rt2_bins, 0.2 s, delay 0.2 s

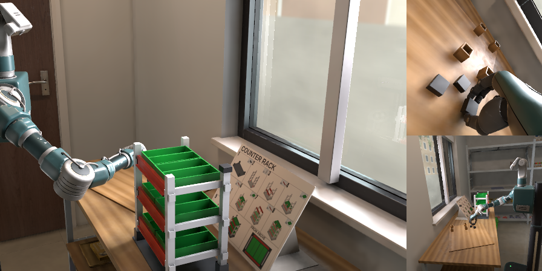R 576 -54 30, 9 -14 -99, 83 56 -1, 22, tips 15 29 124, 24 65 126, 6 66 125, -10 40 62, -21 40 55. Base. Camera 394 -1628 776, 21 93 -30, 98 -21 2

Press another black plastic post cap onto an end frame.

0 128 127 136 128 128 128 235 128 128 128 128 128 128 128 128 128 128 129 127 128 129 127 128 128 128
